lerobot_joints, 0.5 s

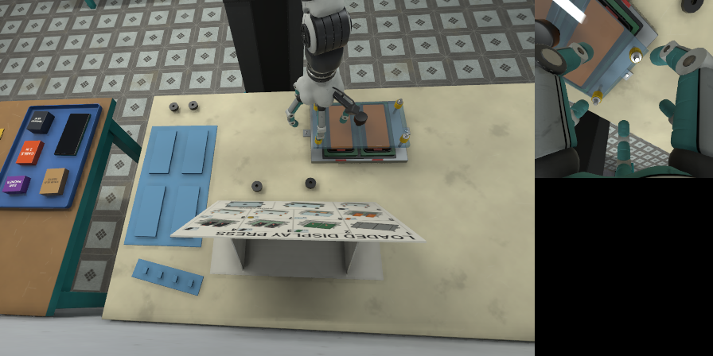R joints -21 30 117 0 33 124, 491 163 122, -1 0 -100, -24 -97 0, 107, tips 0 -66 147, 57 -19 147, 35 48 147, -35 48 147, -56 -18 147. Torso joints 780. Base. Camera 930 109 739, -39 -10 -92, -3 99 -10
{"j1.pos": -20.5, "j2.pos": 29.9, "j3.pos": 117.5, "j4.pos": 0.5, "j5.pos": 32.8, "j6.pos": 124.1, "grip.pos": 68, "thumb_x.pos": 0.0, "thumb_y.pos": -65.9, "thumb_z.pos": 146.8, "index_x.pos": 57.2, "index_y.pos": -18.7, "index_z.pos": 146.9, "middle_x.pos": 35.1, "middle_y.pos": 47.7, "middle_z.pos": 147.0, "ring_x.pos": -35.2, "ring_y.pos": 48.3, "ring_z.pos": 147.0, "little_x.pos": -56.2, "little_y.pos": -18.2, "little_z.pos": 146.7, "t1.pos": 780.0, "forward.pos": 0.0, "left.pos": 0.0, "turn_left.pos": 0.0}

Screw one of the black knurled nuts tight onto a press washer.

{"j1.pos": -17.5, "j2.pos": 35.5, "j3.pos": 106.8, "j4.pos": 0.3, "j5.pos": 37.6, "j6.pos": 99.6, "grip.pos": 44, "thumb_x.pos": 0.0, "thumb_y.pos": -48.9, "thumb_z.pos": 146.8, "index_x.pos": 36.7, "index_y.pos": -11.5, "index_z.pos": 147.0, "middle_x.pos": 22.1, "middle_y.pos": 30.0, "middle_z.pos": 147.1, "ring_x.pos": -22.2, "ring_y.pos": 30.5, "ring_z.pos": 147.0, "little_x.pos": -34.7, "little_y.pos": -11.4, "little_z.pos": 146.8, "t1.pos": 780.0, "forward.pos": 0.0, "left.pos": 0.0, "turn_left.pos": 0.0}
